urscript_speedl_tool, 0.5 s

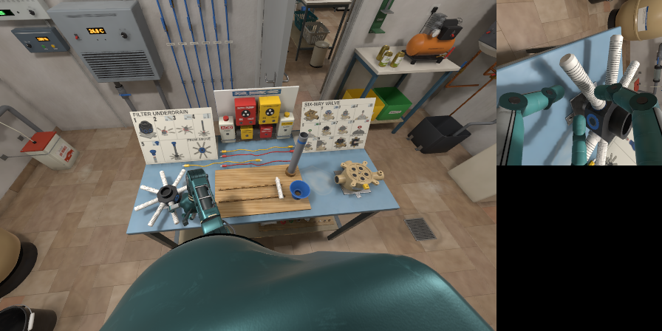R -312 784 302, -68 74 0, -57 -53 63, 45, tips 0 -31 153, 27 15 152, -26 15 152. Base. Head -26 55. Camera 1711, 0 82 57, 100 0 0

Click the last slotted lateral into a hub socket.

speedl(in_tool([-0.104, -0.010, -0.077, -0.32, -0.54, -0.25]), a=5)
rq_move(179)
set_thumb([0.000, 0.000, 0.000])
set_index([0.000, 0.000, 0.000])
set_middle([0.000, 0.000, 0.000])
set_base([0.000, 0.000, 0.000])
set_head([0.00, 0.00])
